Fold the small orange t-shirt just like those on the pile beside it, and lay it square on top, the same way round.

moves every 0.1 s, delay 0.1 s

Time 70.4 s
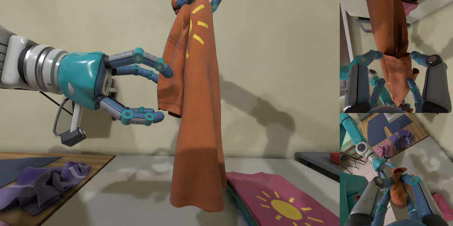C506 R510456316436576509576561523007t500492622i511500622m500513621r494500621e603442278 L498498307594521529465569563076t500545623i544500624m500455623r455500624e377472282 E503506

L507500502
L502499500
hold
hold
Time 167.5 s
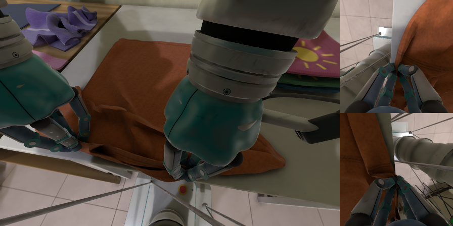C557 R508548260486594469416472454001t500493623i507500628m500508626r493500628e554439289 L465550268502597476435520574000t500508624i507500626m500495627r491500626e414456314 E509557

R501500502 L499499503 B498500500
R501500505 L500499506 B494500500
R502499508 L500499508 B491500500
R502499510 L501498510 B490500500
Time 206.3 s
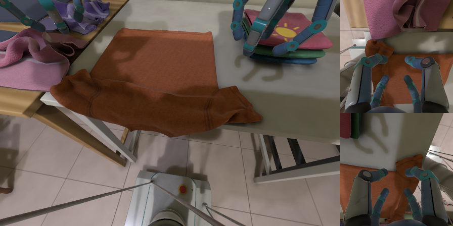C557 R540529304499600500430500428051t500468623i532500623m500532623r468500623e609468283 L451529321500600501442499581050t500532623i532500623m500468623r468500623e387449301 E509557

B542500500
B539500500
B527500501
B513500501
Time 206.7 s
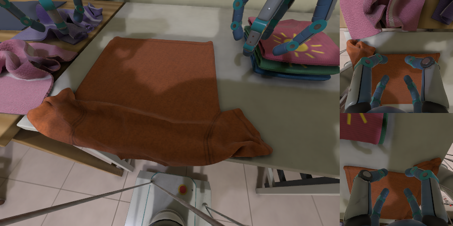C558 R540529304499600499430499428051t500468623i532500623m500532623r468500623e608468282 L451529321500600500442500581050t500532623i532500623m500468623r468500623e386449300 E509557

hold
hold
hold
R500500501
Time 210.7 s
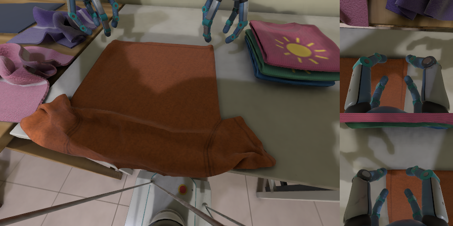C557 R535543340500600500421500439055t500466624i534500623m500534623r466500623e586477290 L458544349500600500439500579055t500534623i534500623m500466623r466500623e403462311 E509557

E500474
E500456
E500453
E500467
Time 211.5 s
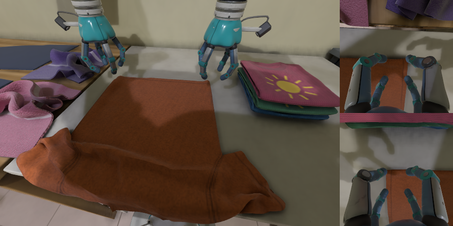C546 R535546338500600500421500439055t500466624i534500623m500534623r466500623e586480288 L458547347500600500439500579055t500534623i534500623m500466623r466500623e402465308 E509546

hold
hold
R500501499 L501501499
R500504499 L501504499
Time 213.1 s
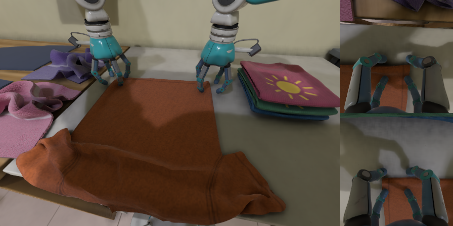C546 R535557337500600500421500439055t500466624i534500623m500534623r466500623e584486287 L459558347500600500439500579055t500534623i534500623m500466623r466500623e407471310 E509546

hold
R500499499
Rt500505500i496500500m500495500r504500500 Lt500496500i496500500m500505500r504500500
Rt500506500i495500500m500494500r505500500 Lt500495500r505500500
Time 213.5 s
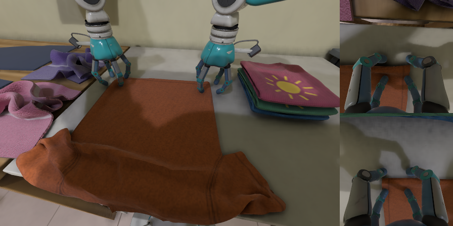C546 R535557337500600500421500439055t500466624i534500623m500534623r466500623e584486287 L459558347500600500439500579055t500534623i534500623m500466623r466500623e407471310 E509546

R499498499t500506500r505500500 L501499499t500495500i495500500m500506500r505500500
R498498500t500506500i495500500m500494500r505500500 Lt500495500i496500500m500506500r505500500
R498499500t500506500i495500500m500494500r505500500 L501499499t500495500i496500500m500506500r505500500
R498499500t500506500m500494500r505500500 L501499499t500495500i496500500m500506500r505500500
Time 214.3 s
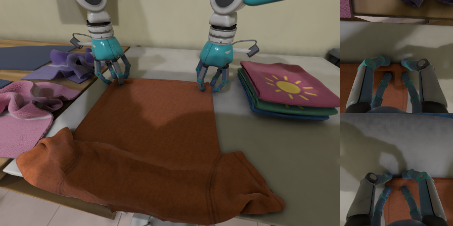C546 R534557337500600500421500439028t500481624i524500623m500522624r476500623e583486287 L460558347500600500439500579032t500522623i525500623m500477623r476500623e407472310 E509546

R498502499t500506499i495500500m500494499r506500499 L501502499t500495500i496500500m500505500r505500500
R499502500t500506500i495500500m500494500r506500500 Lt500495500i496500500m500505500r504500500
R499502500t500505500i495500500m500494500r505500500 L500502499t500495500i495500500m500505500r504500500
Rt500505500i495500500m500495500r504500500 L500502498t500495500i495500500m500505500r504500500
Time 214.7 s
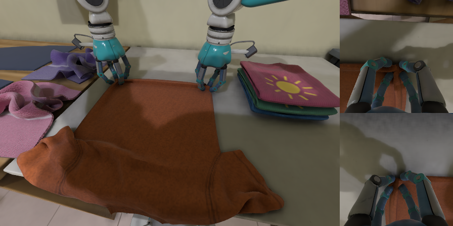C546 R533558338499600500421500439014t500488623i519500623m500516623r482500623e582487287 L461559347501600500439500579020t500516623i521500623m500483623r482500623e408472310 E509546

R499502499t500506500i495500500m500494500r505500500 L500502499t500495500i495500500m500505500r504500500
R499502500t500506500i494500500m500495500r505500500 L500502499t500495500i495500500m500504500r504500500
Rt500506499i494500499m500495500r505500500 L500502499t500495500i495500500m500505500r504500500
R500502500t500506499i493500500m500494500r506500500 L500502499t500495500i495500500m500505500r504500500
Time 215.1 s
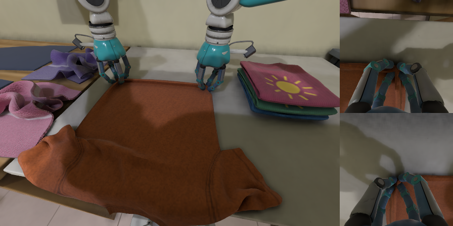C546 R532558338499600500421500439005t500492625i515500624m500510624r486500623e582487288 L462559347501600500439500579010t500510623i516500623m500487623r486500623e408472310 E509546

R499502499t500503498i493500499m500498499r506500499 L500502499t500494500i494500500m500505500r504500500
R499502499i492500499r502500499 L501502499t500494499i494500499m500505500r505500500
R499503500i490500498 Lt500494499i493500499m500501500r506500500
R499502500t500504498i492500499m500497499r503500499 Lt500498498i492500498r505500499
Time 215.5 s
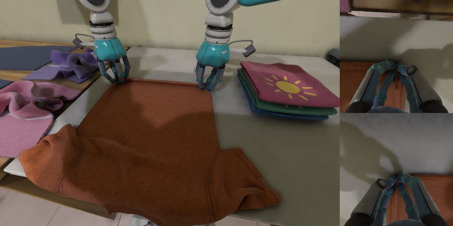C546 R532557338500600500421500439004t500492625i512500625m500510624r487500624e581486288 L462559347501600500439500579004t500507625i513500625m500490624r487500624e409472311 E509546

Rt500508496i491500494m500492496r509500496 Li491500498r502500499
Rt500511494i486500491m500487493r514500493 Lt500492496i492500496m500507497r507500497
Rt500513493i484500490m500485492r515500492 Lt500488495i488500493m500512494r512500494
Rr514500493 Lt500486493i484500491m500515492r516500492
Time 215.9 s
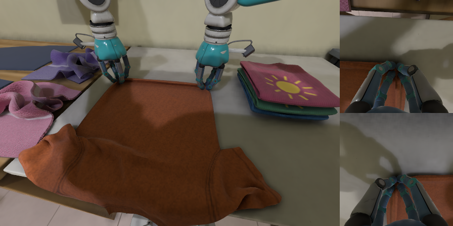C546 R532558338500600500421500439003t500493624i510500625m500509624r488500624e581486288 L462558347500600500439500579005t500508625i511500625m500490624r488500624e409472311 E509546

Rt500512494 Lr515500492
Rt500516490i478500485m500479487r520500488 Lt500482489i478500486m500521487r521500487
Rt500523484i469500476m500470478r529500479 Lt500475483i469500476m500529478r530500478
Rt500525482i467500473m500468475r531500476 Lt500474481i467500473m500531475r532500475
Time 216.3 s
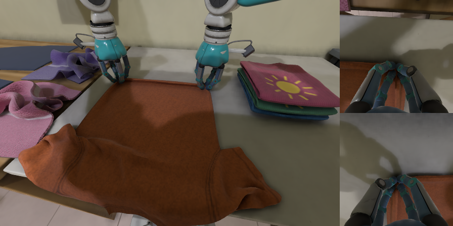C546 R532558338500600500421500439003t500493624i510500625m500509624r489500623e581487288 L462558347501600500439500579002t500507625i511500625m500491624r489500624e409472310 E509546

Lt500474481r532500475
Ri467500473 Lm500531475
Li467500474
hold
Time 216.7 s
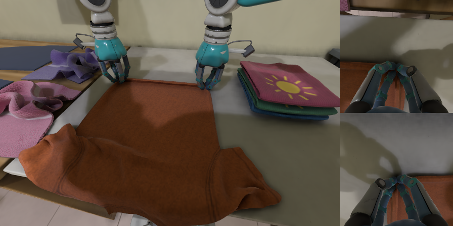C546 R532558338500600500421500439002t500494624i509500625m500509623r490500623e581487288 L462559347501600500439500579001t500506625i510500624m500492623r489500624e409472310 E509546

hold
hold
hold
R500499500 L500500499
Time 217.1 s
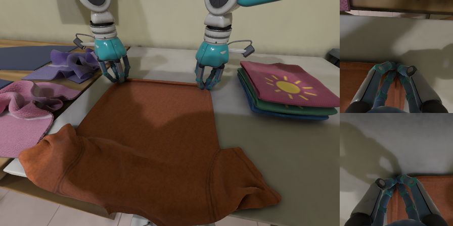C546 R532558338500600500421500439002t500494624i509500625m500509623r490500623e581487288 L462559347501600500439500579001t500506625i510500624m500492623r489500624e409472310 E509546

R501497501 L500497501
R501494503 L501495503
R502492504 L502493504
R502494504 L502494504501501500500
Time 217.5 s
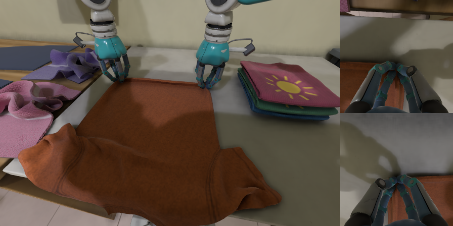C546 R532557338500600500421500439002t500494624i509500625m500509623r490500623e581486288 L463558348500600500439500579001t500506625i510500624m500492623r489500624e409472310 E509546

R502496505501501500500 L502496505
R501497505502501500500 L502498506502500500500
R502498506503500500500 L502498507503500500500
R503499506503500500500 L502498507503501500500
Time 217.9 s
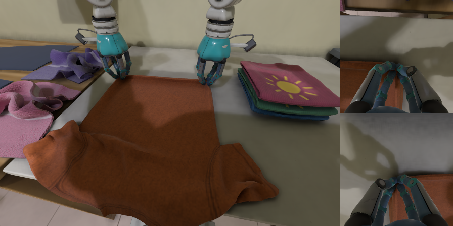C546 R533555341500600501420500440002t500494624i509500625m500509623r490500623e580485288 L464557350500600501439499580001t500506625i510500624m500492623r489500624e410471311 E509546

R503499507504500501500 L503499508503501500500
R503499507504501501500 L504499508503500500500
R504499507503501501500 L504499508503500499500
R505498508503500500500 L504498509503501499500
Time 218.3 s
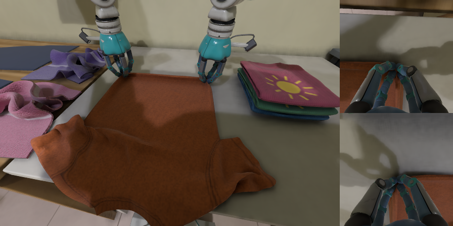C546 R534555344499600507420503440002t500494624i509500625m500509623r490500623e581485288 L465557354500600506440496580001t500506625i510500624m500492623r489500624e412472311 E509546

R504498508504500500500 L503499509503501500500
R504499509504501501500 L504498510503501500500
R504499508503501501500 L504498510503501500500
R504498508503500501500 L505499510
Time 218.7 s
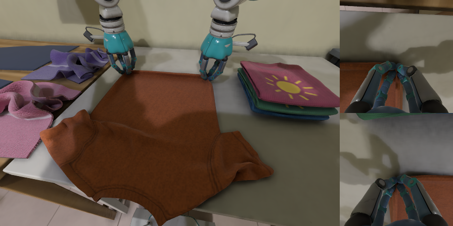C546 R536555348498599512420505441002t500494624i509500625m500509623r490500623e582485288 L467557359501600510441493580001t500506625i510500624m500492623r489500624e415473312 E509546

R504498509503500501500 L504499510502500500500
R505499509503501500500 L504499509503500499500
R504499508503501500500 L504498509503501499500
R504499507503500500500 L504498508502501500500
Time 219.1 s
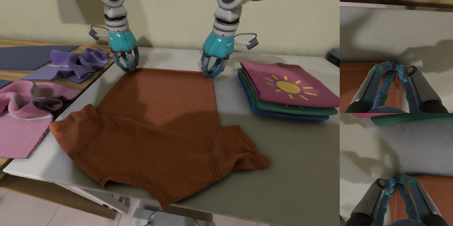C546 R538555352497599516419507442002t500494624i509500625m500509623r490500623e581485288 L469557363502599513441490580001t500506625i510500624m500492623r489500624e418474312 E509546

R504499507503500501500 L504498508502500500500
R504499506 L504499507502500500500
R503498505502500500500 L503499506502500500500
R501498502
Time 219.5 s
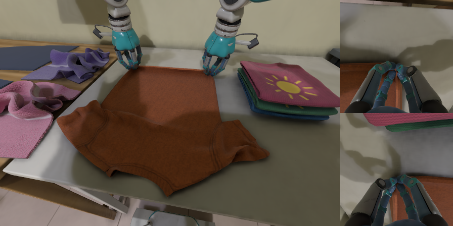C546 R540555356497598519419509442002t500494624i509500624m500509623r490500623e581485288 L471557367502599516442488580001t500506625i510500624m500492623r489500624e421475313 E509546

L500498500
L500498500
hold
hold
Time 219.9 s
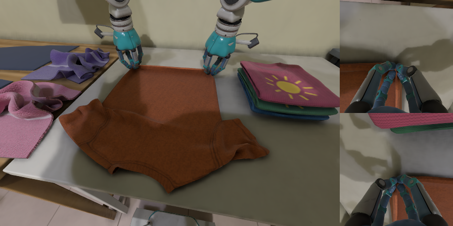C546 R540555357497598521419509442002t500494624i509500624m500509623r490500623e581485288 L471557368502599517442487580001t500506625i510500624m500492623r489500624e422475313 E509546

hold
R500499500t500522484i469500475m500470477r528500479 Lt500476483i469500476m500529477r530500477
Rt500508492i484500487m500485488r514500489 L499499500t500491491i484500487m500514488r516500488
R500499501t500488498i507500497m500508498r493500498 L499499501t500512498i507500497m500491498r493500498
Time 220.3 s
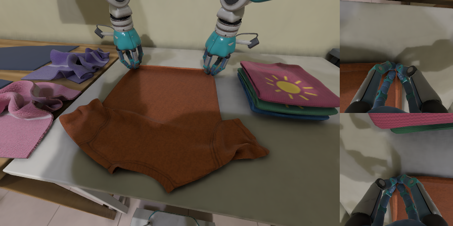C546 R540555357497598521419510442002t500494624i509500624m500509623r490500623e581485288 L471557368502599517442487580001t500506625i510500624m500492623r489500624e422475313 E509546

R500499501t500478499i519500499m500520500r482500500 L499500501t500521499i518500499m500479500r482500500
R500499501t500476500i522500500m500522501r479500501 L499499501t500524500i520500500m500477501r480500501
Rt500485501i517500501m500517502r484500502 L499499501t500515500i516500501m500483502
Rt500495501i507500501m500507501r493500501 Lt500505500i507500501m500493501r493500500
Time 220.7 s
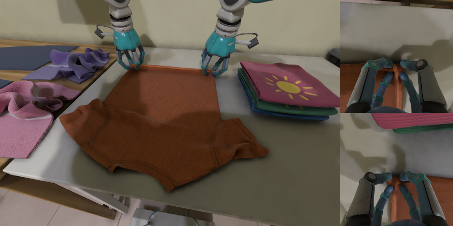C546 R540555358497598521419510442034t500475623i522500623m500523622r477500622e580486288 L471557369502599517442488580034t500524623i523500622m500477622r477500623e422476313 E509546

Rr499500501 Lr499500500
Rt500501500m500499500
Rm500499500 Li499500500m500501500
hold
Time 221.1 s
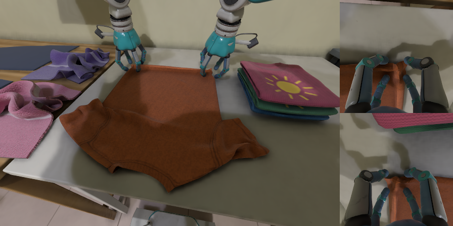C546 R540555358497598521419509442046t500470623i530500624m500530623r470500623e580486288 L471557369502599517442488580046t500530623i530500623m500470623r470500623e422476313 E509546

hold
R500492499 L500491498
R499484498 L500483497
R498481497 L499480497
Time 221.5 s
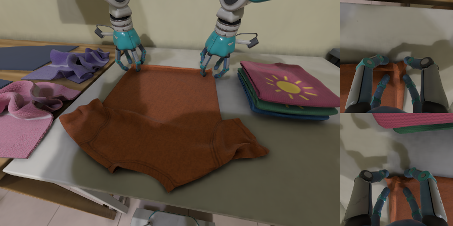C546 R540555358497598521419509442045t500471623i530500624m500529623r471500623e581485288 L471556369502599517442487580045t500530623i529500623m500471623r471500623e422475313 E509546

R499483496 L499483496500501500500
R499485496499497500500 L499485496499504500500
R499486495499492499500 L500487494499508501500
R499487494499488498500 L499488493499512501500
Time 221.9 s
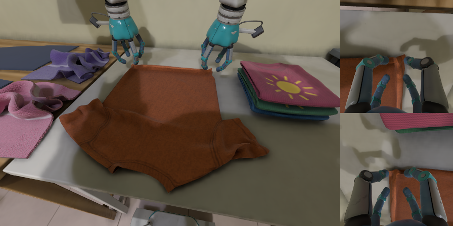C546 R540548356496598520420509441045t500471623i530500624m500529623r471500623e583481288 L471549368503599516444488582045t500530623i529500623m500471623r471500623e419470313 E509546

R499488493498485498500 L498488493498515501500
R499488492498484498500 L498488492498516501500
R499488491498484498500 L498488491498516502500
R499488489498485498500 L498489490498516502500
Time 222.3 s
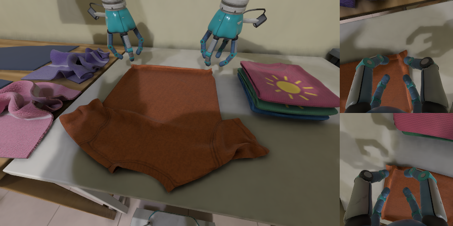C546 R539543354495598517435510425045t500471623i530500624m500529623r471500623e586478288 L470544365504599514463489592045t500530623i529500623m500471623r471500623e416467312 E509546

R499488489498485498500 L497489489498516501500
R499489489498485498500 L496490488498515501500
R498489488498484498500 L496490488499515502500
R499489487498484498500 L497490488499516502500
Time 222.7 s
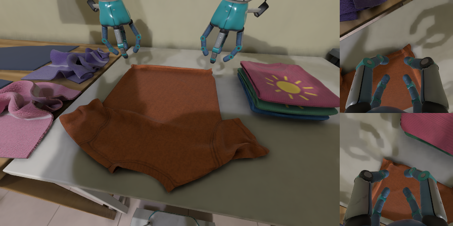C546 R539538349495599513454509412045t500471623i530500624m500529623r471500623e588475288 L469540360504599510486491599045t500530623i529500623m500471623r471500623e412465311 E509546

R499490486498485498500 L497490487498516501500
R498491486498485499500 L496491486498515501500
R498491486498484498500 L496492486498515501500
R498491485498484498500 L496492485498516502500
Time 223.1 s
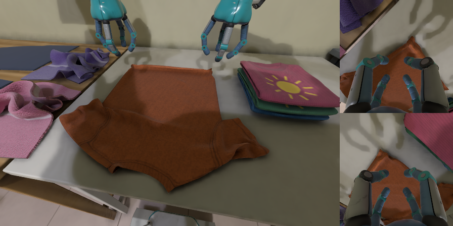C546 R538535343495600508477507403045t500471623i530500624m500529623r471500623e591473287 L467536355504600507510492599045t500530623i529500623m500471623r471500623e408462310 E509546

R498492485498485498500 L496493485498516502500e493492498
R499493485498485498500 L495494486498515501500
R499494485498484498500 L496494486498516501500
R498495485498484498500 L496495485498516502500
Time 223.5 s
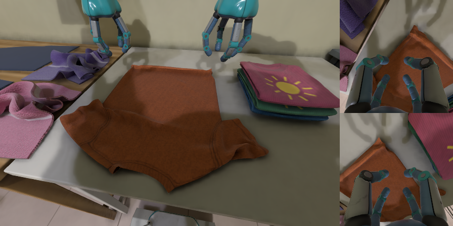C546 R537532337497600504501505400045t500471623i530500624m500529623r471500623e593471287 L465534349503600504534495594045t500530623i529500623m500471623r471500623e405460309 E509546

R498495486498485498500 L496495486499515502500
R498496486498485498500 L496496486499515501500
R499496485499484498500 L495497486498516501500
R499497486499484499500 L495498487498516501500
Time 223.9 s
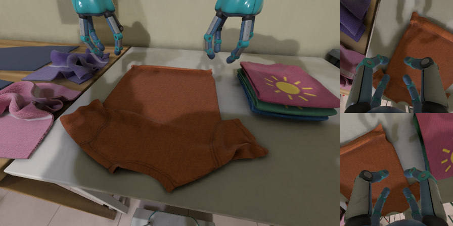C546 R536531331499600501525501403045t500471623i530500624m500529623r471500623e594470287 L463533343501600502555498583045t500530623i529500623m500471623r471500623e402458307 E509546

R499498486499484500500 L496499487499516501500
R500499486500484500500 L496499487500517500500
R500499486500483500500 L495499487500517500500
R501499485500483500500 L495499487500516500500
